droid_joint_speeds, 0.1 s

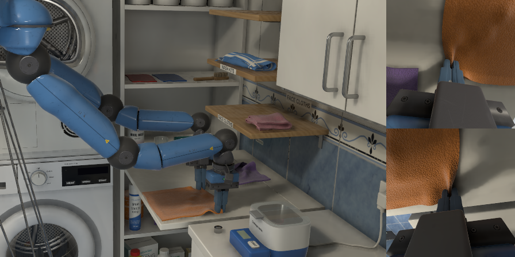R joints 2 37 63 0 -102 -90, 642 -236 15, -3 1 -100, 100 -4 -3, 6. L joints -19 49 39 14 -87 -74, 652 -43 18, -4 -24 -97, -100 5 3, 5. Torso joints 681. Base. Camera -9 -1657 677, 35 90 -25, 94 -35 3

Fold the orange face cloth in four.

[0.00, 0.00, -0.01, 0.00, 0.00, 0.00, 0.93, -0.02, -0.05, 0.14, -0.09, -0.07, 0.04, 1.00, 0.000, 0.000, 0.000, 0.00]
